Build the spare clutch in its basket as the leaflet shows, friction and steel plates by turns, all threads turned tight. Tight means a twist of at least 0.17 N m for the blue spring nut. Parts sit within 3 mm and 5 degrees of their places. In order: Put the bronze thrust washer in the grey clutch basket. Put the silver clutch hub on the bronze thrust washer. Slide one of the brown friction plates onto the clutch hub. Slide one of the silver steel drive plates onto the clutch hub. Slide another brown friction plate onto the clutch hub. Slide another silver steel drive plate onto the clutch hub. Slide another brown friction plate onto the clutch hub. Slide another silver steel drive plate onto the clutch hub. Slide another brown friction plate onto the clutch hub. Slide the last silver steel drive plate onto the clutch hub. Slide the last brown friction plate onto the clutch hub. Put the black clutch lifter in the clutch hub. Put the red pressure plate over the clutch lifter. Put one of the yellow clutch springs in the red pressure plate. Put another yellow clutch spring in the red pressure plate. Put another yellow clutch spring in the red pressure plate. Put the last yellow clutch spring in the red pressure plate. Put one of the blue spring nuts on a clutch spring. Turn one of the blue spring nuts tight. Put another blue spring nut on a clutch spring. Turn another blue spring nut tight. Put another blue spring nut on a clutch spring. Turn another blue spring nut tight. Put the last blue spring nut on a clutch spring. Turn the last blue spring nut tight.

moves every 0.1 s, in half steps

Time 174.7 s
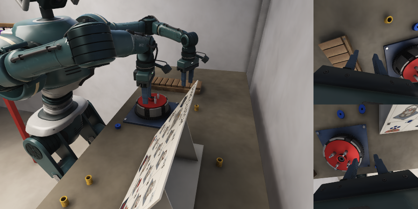C532 R489603423499600500482500402045e467530357 L538615479500600500427500432042e491553539

R480500396500486500500e457496403 L533528409
R480500396500486500500e451498408 L533526409
R478500395500486500500e444504410 L532524416
R480500396499486501500e438504413 L528522426
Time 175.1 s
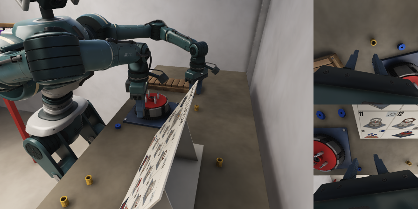C532 R485603400500600500493500400045e457530337 L545620460500600500427500432042e501556522

R480502396499486501500e434504423 L519518445
R480500396500486500500 L512512465
R480500396500486500500 L506506484
R478500395500486500500 L502500494
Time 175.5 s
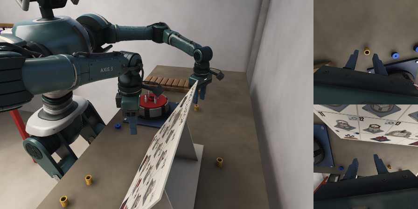C532 R480603378500600500504500400045e441532320 L548623453500600500427500432042e505558514

R480500396500484500500
R478500398500484500500
R480500402499486501500e420512464 L500500500
R482500412497488500500
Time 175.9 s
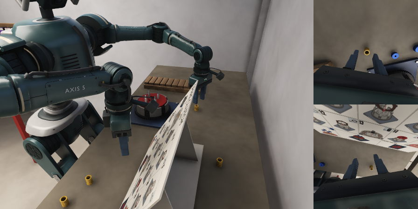C532 R476603356500600501515501401045e422536309 L548622453500600500427500432042e505558514

R487498433499492499500
R492500458500494500500
R497500479
hold
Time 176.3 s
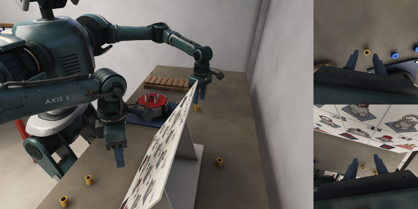C532 R475603348500600500519500402045e413539306 L548622453500600500427500432042e505558513

hold
hold
L496508499
L493518499
L493530499
